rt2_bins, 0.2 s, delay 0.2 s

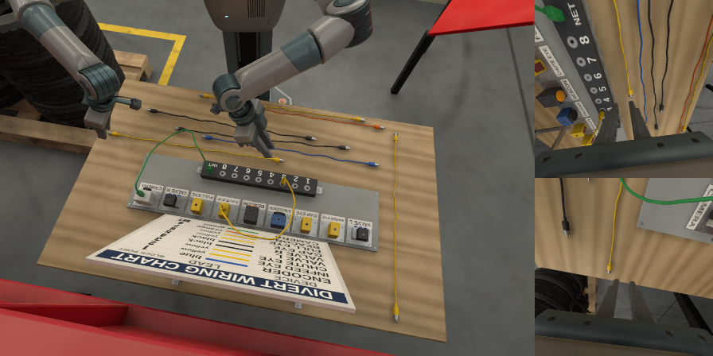R 588 -447 967, -5 -41 -91, 99 -13 1, 24. L 661 72 966, 10 39 -92, -97 23 -1, 24. Base. Camera 1110 37 1773, -40 3 -92, 3 100 2

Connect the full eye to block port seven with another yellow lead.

0 121 126 106 112 130 127 208 126 132 106 144 125 128 208 128 128 128
